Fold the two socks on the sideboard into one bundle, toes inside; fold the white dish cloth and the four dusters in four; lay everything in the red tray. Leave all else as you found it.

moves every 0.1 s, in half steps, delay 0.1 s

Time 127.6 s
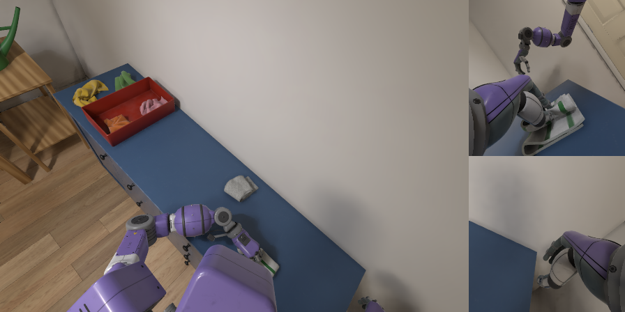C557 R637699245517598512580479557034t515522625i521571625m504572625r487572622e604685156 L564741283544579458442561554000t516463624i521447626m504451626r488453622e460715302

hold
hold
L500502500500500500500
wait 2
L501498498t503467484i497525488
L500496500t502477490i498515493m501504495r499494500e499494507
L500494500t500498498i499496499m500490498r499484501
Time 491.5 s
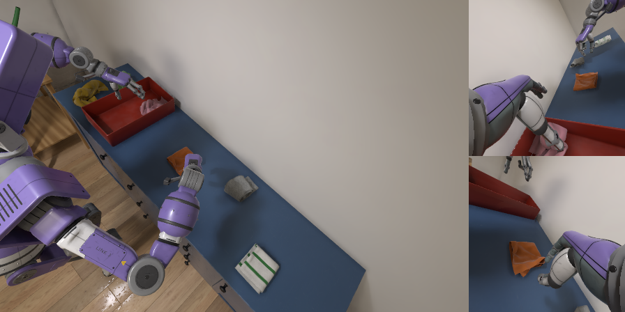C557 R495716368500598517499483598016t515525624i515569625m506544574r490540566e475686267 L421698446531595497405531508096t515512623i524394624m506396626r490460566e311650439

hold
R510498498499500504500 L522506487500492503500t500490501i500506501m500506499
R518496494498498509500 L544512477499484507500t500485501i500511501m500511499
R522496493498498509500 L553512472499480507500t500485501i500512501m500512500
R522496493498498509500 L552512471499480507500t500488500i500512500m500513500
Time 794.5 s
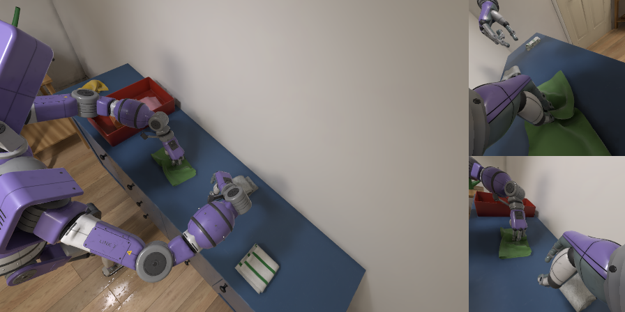C557 R519713349469595508500491600017t515524624i515570626m506543574r490540566e481678275 L474745392501600499429501570000t514466626i524452625m506450626r490460563e386689421

Lr500500497
Lr500499497
Lt502480494i497507497m499508496
L499502502t503472489i496511495m499511494r500499498e500494503
L499498502t504466485i495514493m498514491r500499498
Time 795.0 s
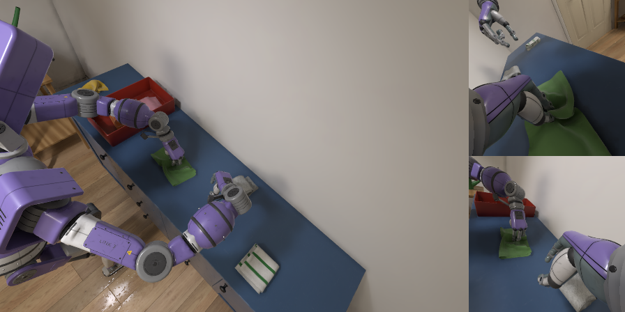C557 R519713349469595508500491600017t515524624i515570626m506543574r490540566e481678275 L474745392501600499429501570000t515466626i524452625m506450626r490459558e386689421

L500496500m497514492
L500494500t504466485r500499499
L500486500i495515493r500499499
L500480500r500499499
L500478500
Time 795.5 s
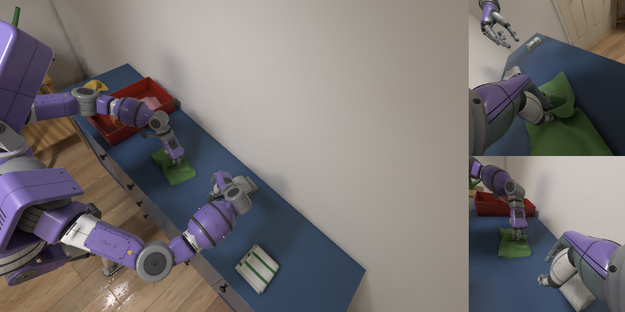C557 R519713349469595508500491600017t515524624i515570626m506543574r490540566e481678275 L474743392501600499429501570000t514465625i524451625m507451625r490458556e386688421

L500480500
L500480500
L500478500
L500478500
L500480500
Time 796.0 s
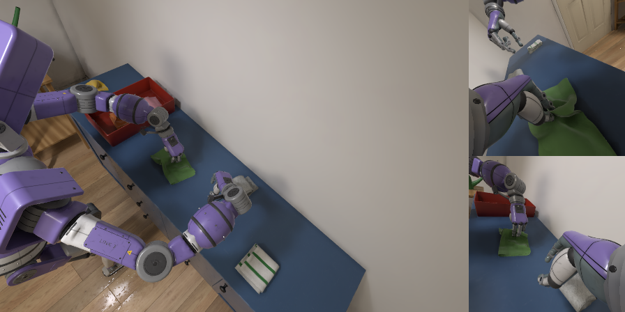C557 R519713349469595508500491600017t515524624i515570626m506543574r490540566e481678275 L474737392501600500429501570000t515465625i525453625m507450626r490457556e386685423

L500488500
hold
hold
L500484500
L500470500
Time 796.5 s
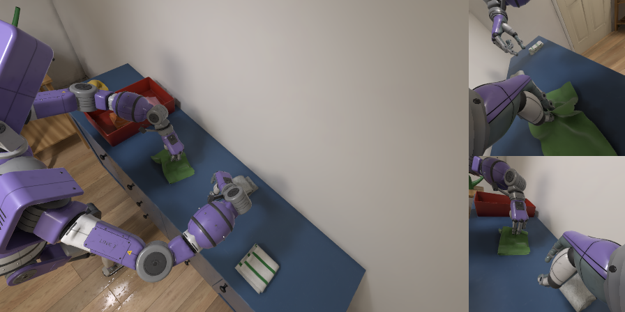C557 R519713349469595508500491600017t515524624i515570626m506543574r490540566e481678275 L474735392501600499429501570000t515465625i525453625m507450626r490457556e386684424

L500462500
L500464500
L500462500e501476508
L500466500e501476508
L500464500
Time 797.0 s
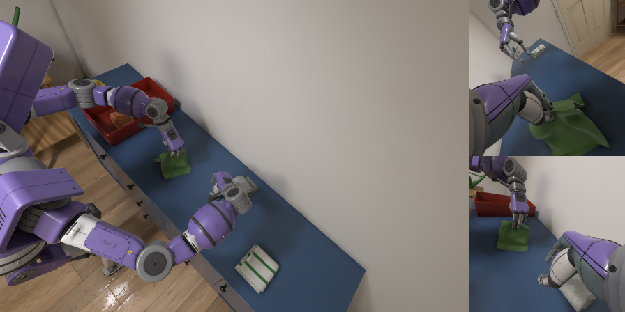C557 R519713349469595508500491600017t515524624i515570626m506543574r490540566e481678275 L474726392501600499429501570000t515465625i525453625m507450626r490457556e386679425

L498464499
L500462500
L500464500
L501464498
L500468500
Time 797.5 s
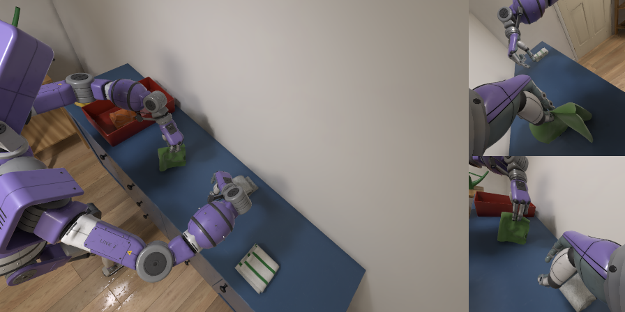C557 R519713349469595508500491600017t515524624i515570626m506543574r490540566e481678275 L474716392501600499429501570000t515465625i525453625m507450626r490457556e386674426

L500480500
hold
hold
hold
hold
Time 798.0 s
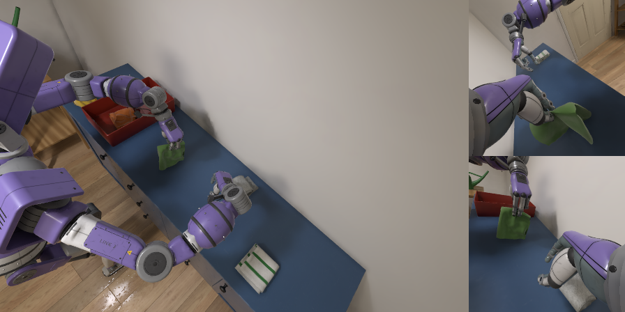C557 R519713349469595508500491600017t515524624i515570626m506543574r490540566e481678275 L474711392501600499429501570000t515465625i525453625m507450626r490457556e387672427

hold
hold
hold
hold
hold
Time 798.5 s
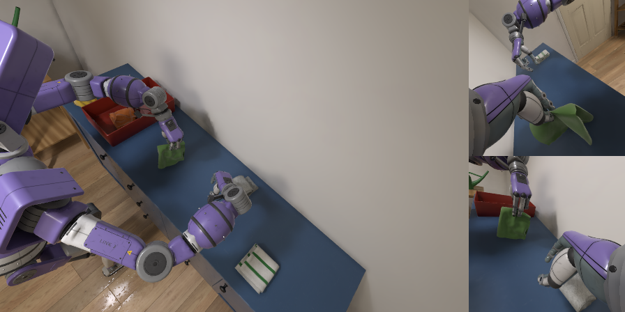C557 R519713349469595508500491600017t515524624i515570626m506543574r490540566e481678275 L474711392501600499429501570000t515465625i525453625m507450626r490457556e387672427

hold
hold
hold
hold
hold
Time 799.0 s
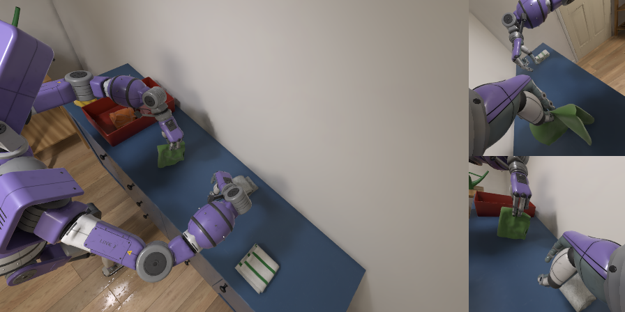C557 R519713349469595508500491600017t515524624i515570626m506543574r490540566e481678275 L474711392501600499429501570000t515465625i525453625m507450626r490457556e387672427

hold
hold
hold
hold
hold
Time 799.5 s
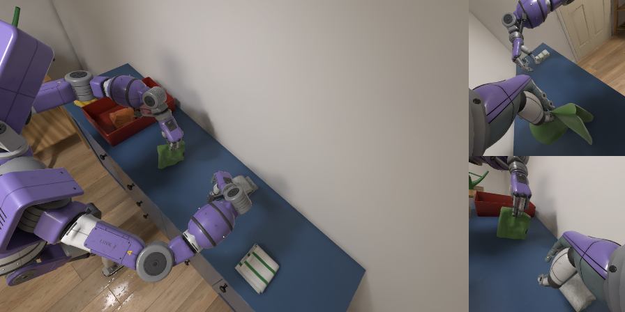C557 R519713349469595508500491600017t515524624i515570626m506543574r490540566e481678275 L474711392501600499429501570000t515465625i525453625m507450626r490457556e387672427

hold
L496486510498496499500
L492474522498490499500
L489470528498488499500
L489470528498486499500
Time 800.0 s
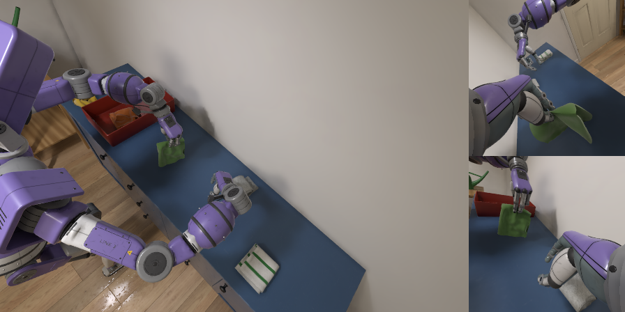C557 R519713349469595508500491600017t515524624i515570626m506543574r490540566e481678275 L473708395502600499425502567000t515465625i525453625m507450626r490457556e385671428

L492470525498486499500
L492470525498488499500e481478516
L489472525498488499500
L489470528498488499500
L491470526500486497500
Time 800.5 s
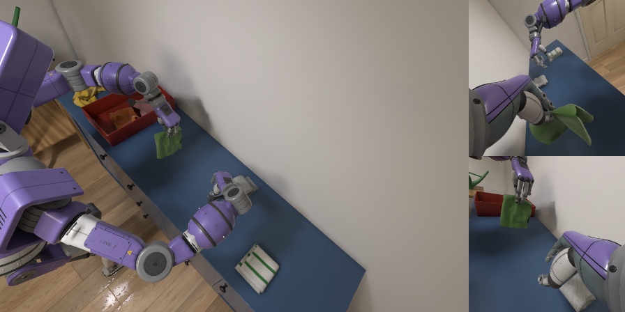C557 R519713349469595508500491600017t515524624i515570626m506543574r490540566e481678275 L470699403504600498417504556000t514465625i525453625m507450626r490457556e379666433

L491472526500486497500
L484478539497484497500
L478486553498480496500
L476492558500480494500
L476490558498480496500
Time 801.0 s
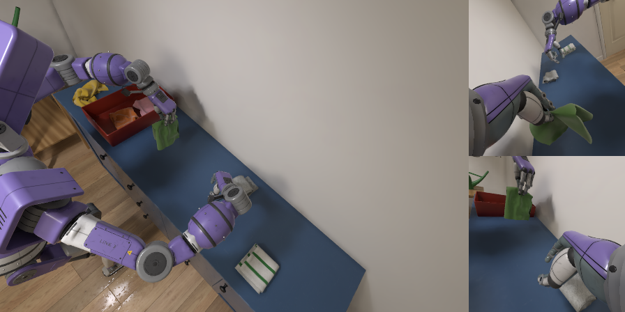C557 R519713349469595508500491600017t515524624i515570626m506543574r490540566e481678275 L466694413507600498410508543000t514465625i525453625m507450626r490457556e372664437

L476490558497478495500
L477492557498478496500
L477492557498478496500e458492514
L476490558500478494500
L474490557500480494500
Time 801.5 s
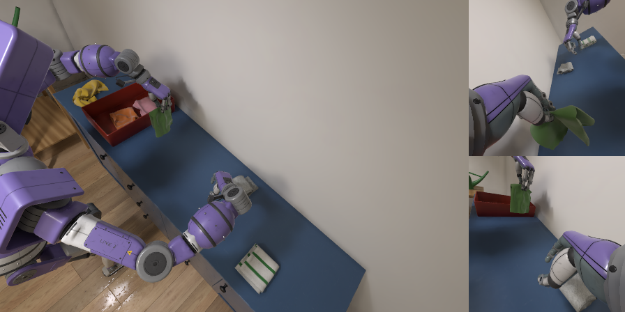C557 R519713349469595508500491600017t515524624i515570626m506543574r490540566e481678275 L460691428512599498404513524000t514465625i525453625m507450626r490457556e360664442

L474490557498480496500
L476490558498478496500
L479492558500476494500
L476496556501474493500
L473498556501468493500
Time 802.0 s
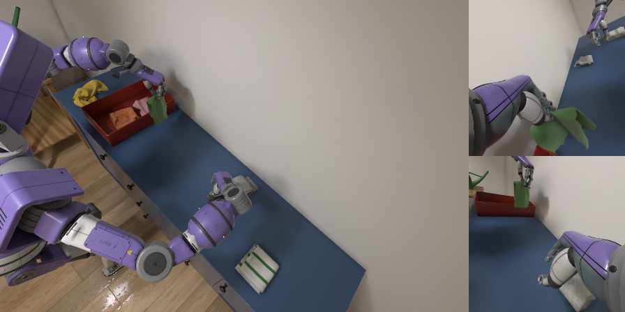C557 R519713349469595508500491600017t515524624i515570626m506543574r490540566e481678275 L453689444518598500402518503000t514464625i525453625m507450626r490457556e350664444

L474500554502466491500
L476502556502466491500
L476502556502466491500e465496501
L475500553501466493500i494513494
L474498554501464493500
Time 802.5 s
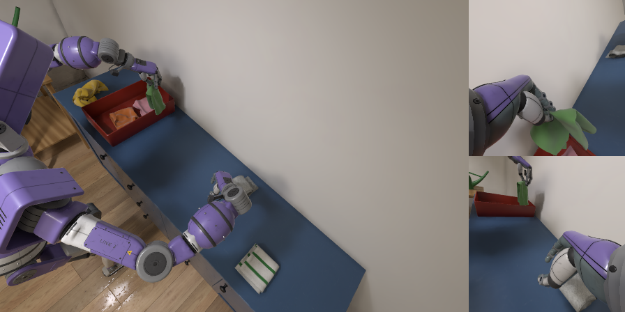C557 R519713349469595508500491600017t515524624i515570626m506543574r490540566e481678275 L446689460524597508407526473000t513464625i525453625m507450626r490457556e340664445

L475502553502466491500
L481504547504472493500i496514493
L486508538503476497500
L487508534503478497500
L487508534504480495500
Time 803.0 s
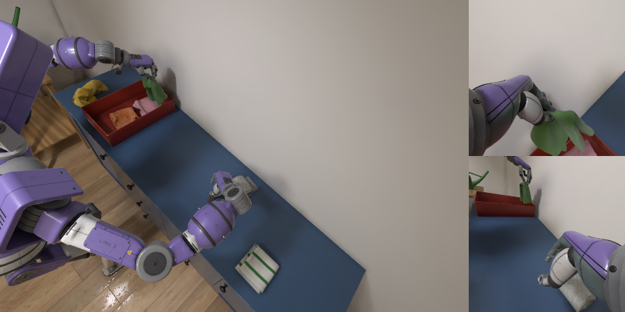C557 R519713349469595508500491600017t515524624i515570626m506543574r490540566e481678275 L441690472526595516420531449000t513464625i524453624m507450626r490457556e335666444

L485510535504480495500
L485510535503478497500
L487508534503478497500
L489510531503482497500
L494518522503488497500
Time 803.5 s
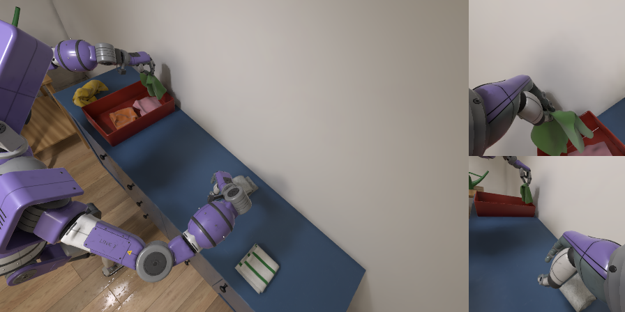C557 R519713349469595508500491600017t515524624i515570626m506543574r490540566e481678275 L437692482526593524432535436000t513464625i524454624m507450626r490457556e334668444

L499522510501494498500
L503524505
L503526505502498501500e503504500
L502526507
L502522507501498498500
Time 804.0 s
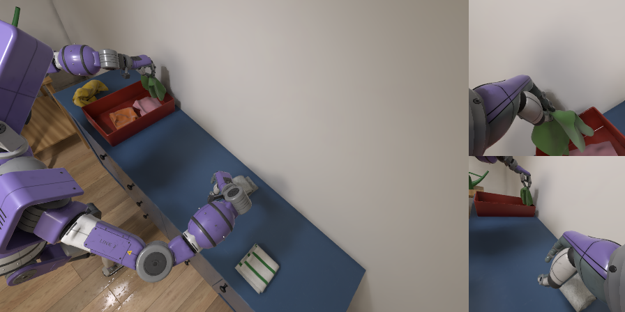C557 R519713349469595508500491600017t515524624i515570626m506543574r490540566e481678275 L437699485525593527436537433000t513464625i524453624m507450626r490457556e335671444

L502526504
L503526505501498498500
L503526505
L500522506500498500500
L500514503
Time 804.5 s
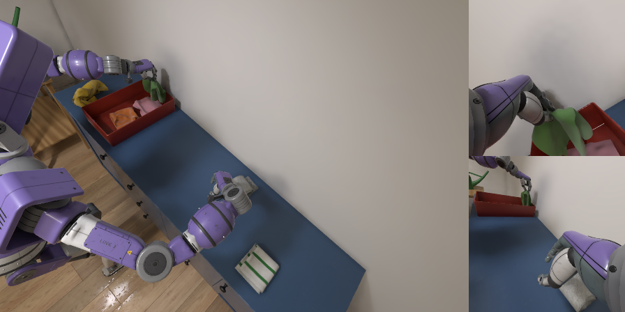C557 R519713349469595508500491600017t515524624i515570626m506543574r490540566e481678275 L438706487526593527437537432000t513464625i524453624m507450626r490457556e335674443

hold
hold
hold
L500500500
hold
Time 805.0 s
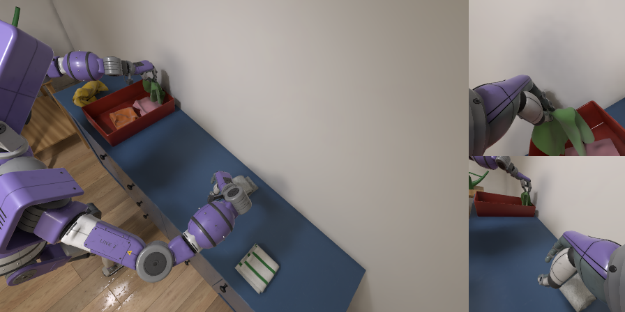C557 R519713349469595508500491600017t515524624i515570626m506543574r490540566e481678275 L438706487525593527437537432000t513464625i524453624m507450626r490457556e336674443

hold
hold
hold
hold
hold
hold
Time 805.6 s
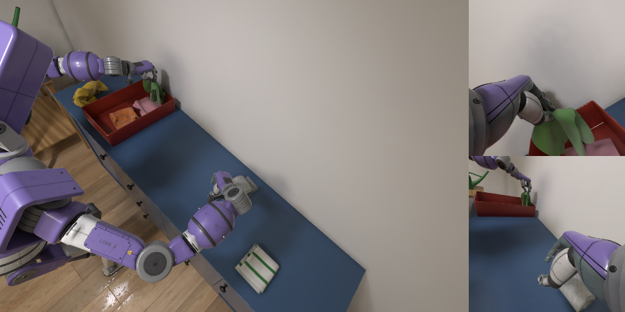C557 R519713349469595508500491600017t515524624i515570626m506543574r490540566e481678275 L438706487526593527437537432000t513464625i524453624m507450626r490457556e336674443

hold
hold
L504506501501500498500
L509512502
L510514504
L507514504501500498500
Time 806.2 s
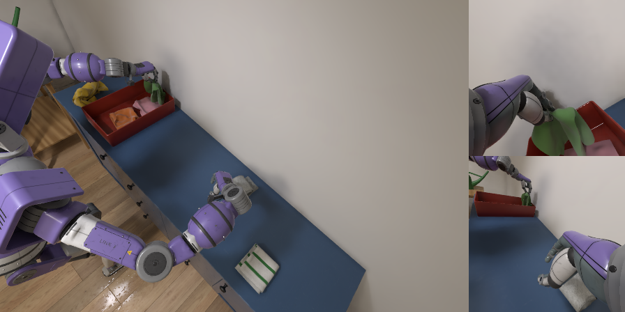C557 R519713349469595508500491600017t515524624i515570626m506543574r490540566e481678275 L439708488526592528437538432000t513464625i524453624m507450626r490457556e337676443

L509514502
L507514501501500498500
L500510497
L492508493
L491506492
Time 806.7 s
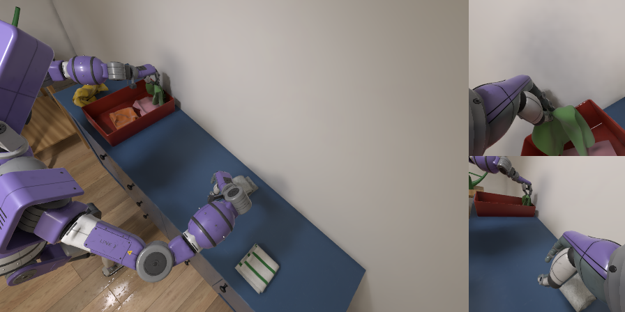C557 R519713349469595508500491600017t515524624i515570626m506543574r490540566e481678275 L440711487527592529438539432000t513464625i524453624m507450626r490457556e337678443

L489508491
L488508492
L488508492
L488508490
L488508490499500502500
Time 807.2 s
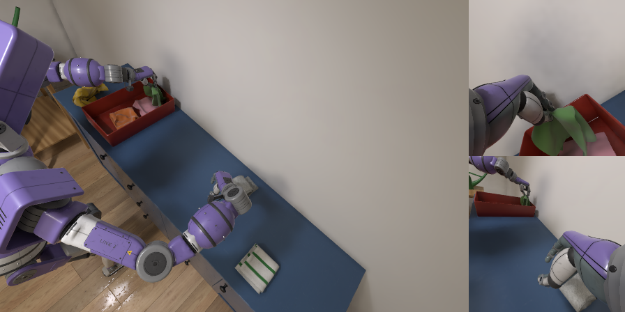C557 R519713349469595508500491600017t515524624i515570626m506543574r490540566e481678275 L437713485527592529438539432000t513464625i524453624m507450626r490457556e334679442

L485508490
L485508490499500502500e486494501
L486508488
L488506490499500502500
L487508491
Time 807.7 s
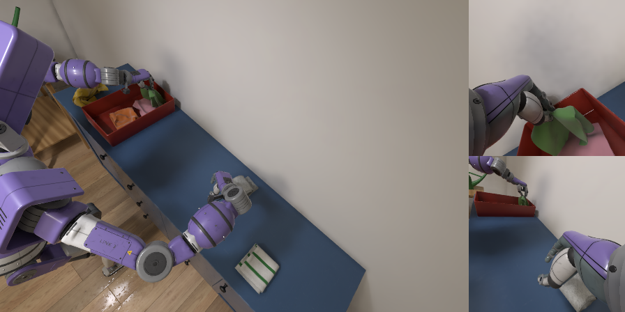C557 R519713349469595508500491600017t515524624i515570626m506543574r490540566e481678275 L433715482526592528437538432000t513464625i524453624m507450626r490457556e330678442

L489508491
L491510492499500502500
L491510492
L491510492
L489508491499500502500
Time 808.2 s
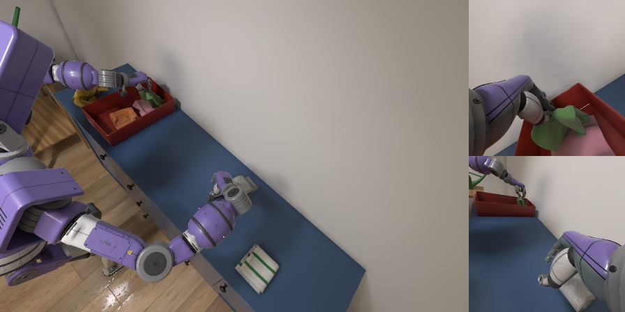C557 R519713349469595508500491600017t515524624i515570626m506543574r490540566e481678275 L431718480525593527437537432000t513464625i524453624m507450626r490457556e328679442

L489508491
L491508492
L495506496
hold
hold
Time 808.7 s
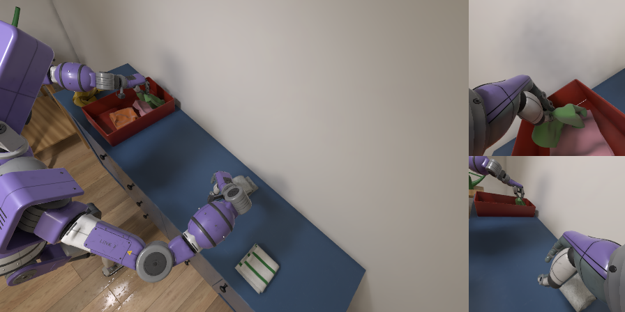C557 R519713349469595508500491600017t515524624i515570626m506543574r490540566e481678275 L428720478525593527437536432000t513464625i524453624m507450626r490457556e325680441

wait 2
L495500496
L488500492499500502500
L487500491
L487500491496500502500
L487500491
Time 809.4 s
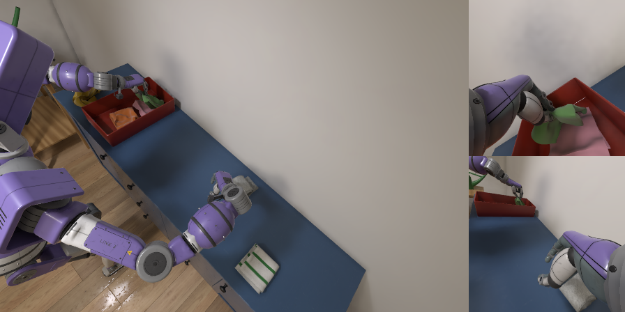C557 R519713349469595508500491600017t515524624i515570626m506543574r490540566e481678275 L426720476524594525436535431000t513464625i524453624m507450626r490457556e323679441

L487498494499500502500
L488500492
L489500491499500502500
L487502491497500503500
L487504491
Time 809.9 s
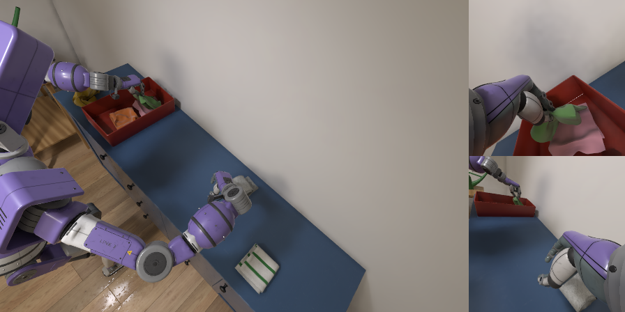C557 R519713349469595508500491600017t515524624i515570626m506543574r490540566e481678275 L423720474523594524436533431000t513464625i524453624m507450626r490457556e321679440

L487504491499498502500
L488504492499498502500
L489504491497500503500
L488506490
L487506491499500502500
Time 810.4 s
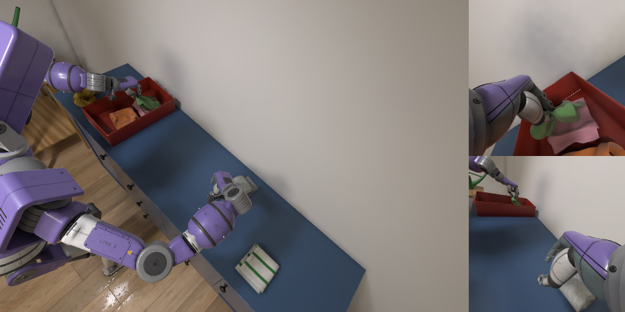C557 R519713349469595508500491600017t515524624i515570626m506543574r490540566e481678275 L419721471521595523436531430000t513464625i524453624m507450626r490457556e317678440

L488504492499500502500
L494502495
hold
hold
hold
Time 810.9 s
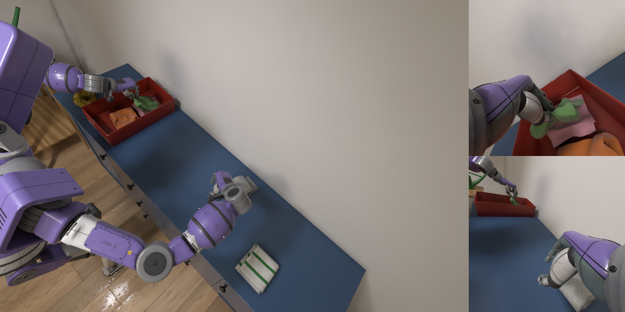C557 R519713349469595508500491600017t515524624i515570626m506543574r490540566e481678275 L417722470520595522435530430000t513464625i524453624m507450626r490457556e316678439

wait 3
L497504497499500502500
L494510495
L491514492497500500500
L491514492497500500500
L491512492499500502500e496494499
L492512493499500502500
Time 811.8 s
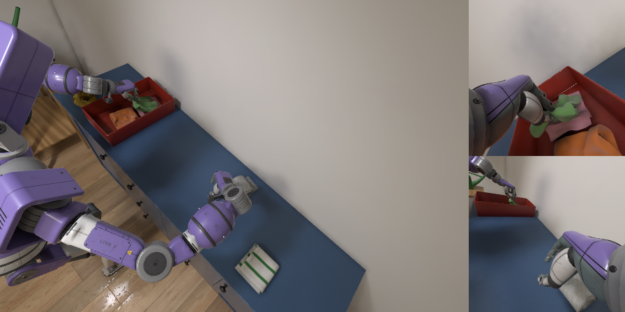C557 R519713349469595508500491600017t515524624i515570626m506543574r490540566e481678275 L415725468519596520435528429000t513464625i524453624m507450626r490457556e315678439

L492512493499500502500
L492514493497500503500
L492514493
L494516495499500502500
L495516493
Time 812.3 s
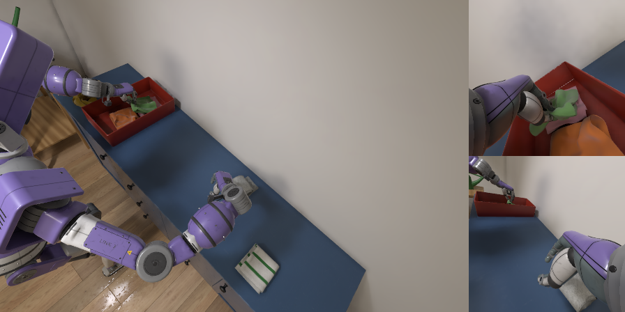C557 R519713349469595508500491600017t515524624i515570626m506543574r490540566e481678275 L413728466518597519435526429000t513464625i524454624m507450626r490457556e314678438

L495516493499500502500
L494516495
L494516495
L495514496499500502500
L495514496
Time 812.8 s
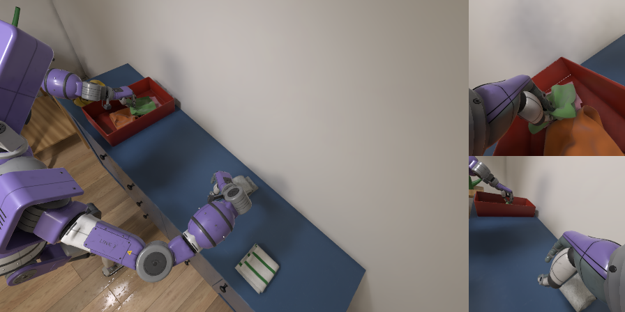C557 R519713349469595508500491600017t515524624i515570626m506543574r490540566e481678275 L412733465517597518434525429000t513464625i524454624m507450626r490457556e313679438

L497514497499500502500
L497514497499500502500
hold
hold
hold
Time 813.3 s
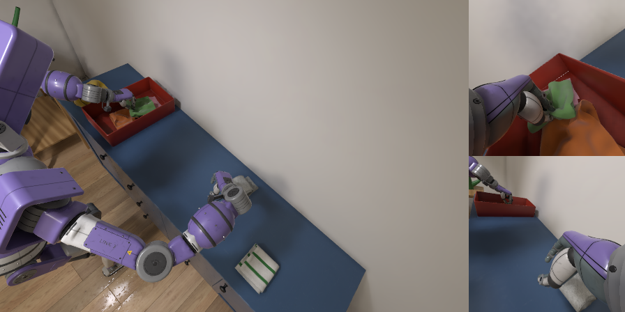C557 R519713349469595508500491600017t515524624i515570626m506543574r490540566e481678275 L411736464516597517434523429000t513464625i524454624m507450626r490457556e313680437

hold
L498498499497500500500t505471488i496510496m498511493r500500501
Lt503487495i499497500m499499497r500501504
L498498499499500502500t503505499i500483502m500485500r500503507
L497498497t503513500i499478502m502484500r500501506
L497496497499500502500t502517501i499480500m501483500r500501506
L497496497t500511500i499490499m501491500r500500504
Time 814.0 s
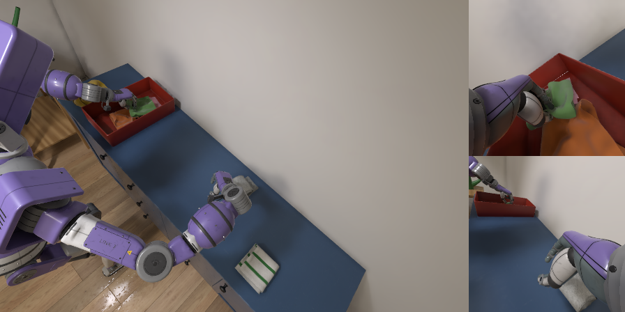C557 R519713349469595508500491600017t515524624i515570626m506543574r490540566e481678275 L411735464515598516434522428019t515470624i525437626m506436625r490459562e312680437

L497498497499500502500t500503500m500497500
L497498497
L497498497499500502500
L498498499i500501500
L498498499499500502500
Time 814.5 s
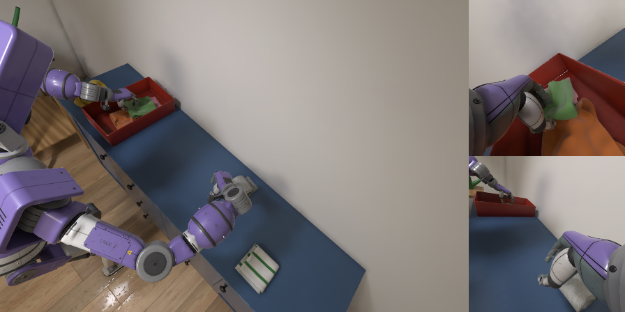C557 R519713349469595508500491600017t515524624i515570626m506543574r490540566e481678275 L410734463514598515434520428031t515476624i524430625m506431625r490459566e312679437

hold
hold
hold
L497498497
L495494493499500502500
L494494492
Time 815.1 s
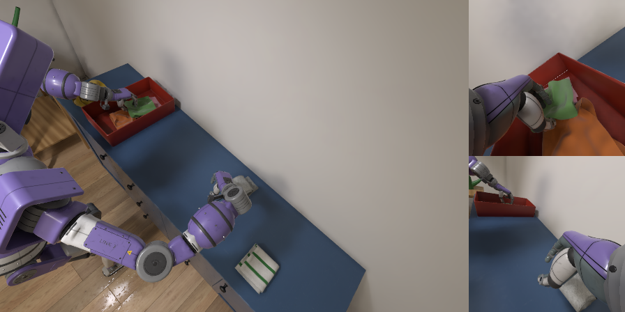C557 R519713349469595508500491600017t515524624i515570626m506543574r490540566e481678275 L409734462513598514433519428030t515476624i524431625m506431625r490459566e311679437

L492494493499500502500
L492494493
L492494493499500502500
L492494493496500502500
L494492492
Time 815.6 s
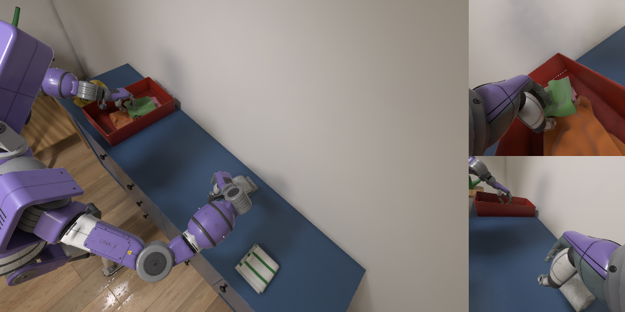C557 R519713349469595508500491600017t515524624i515570626m506543574r490540566e481678275 L407732460512598513433517428030t515476624i524431625m506431625r490459566e310678437

L494486492499500502500
L494480495497500503500
L494478495
L494478495497500503500
L495476496
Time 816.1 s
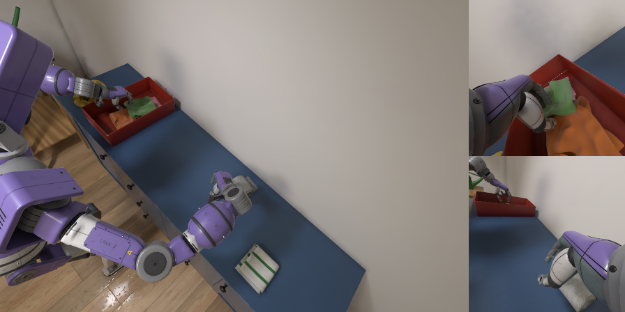C557 R519713349469595508500491600017t515524624i515570626m506543574r490540566e481678275 L406728458510599510433515427030t515476624i524431625m506431625r490459566e309675437

L495474496497500503500
L497472497
L497468500499500502500
L496466502497500503500
L496466502
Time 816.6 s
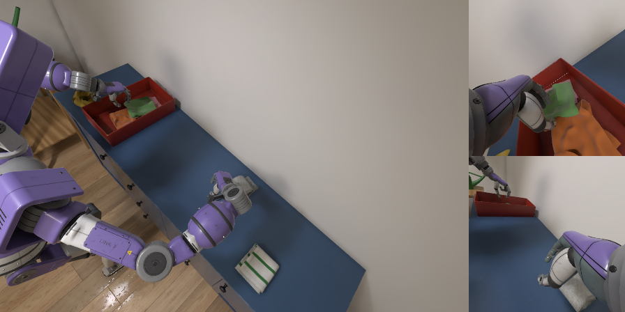C557 R519713349469595508500491600017t515524624i515570626m506543574r490540566e481678275 L404721458508599509433512427030t515476624i524431625m506431625r490459566e308673437

L497464503497500503500e499480504
L497468503
L497480503
hold
hold
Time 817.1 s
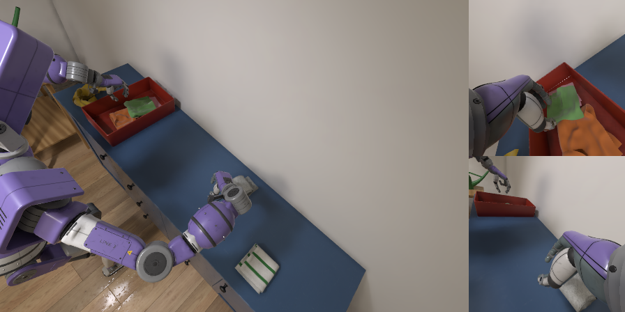C557 R519713349469595508500491600017t515524624i515570626m506543574r490540566e481678275 L403713458506600507433509427030t515476624i524431625m506431625r490459566e308669438

L501500498
L499498502
L485488511497496500500
L472478523497490500500
L467474529499488502500
L465474531499488502500
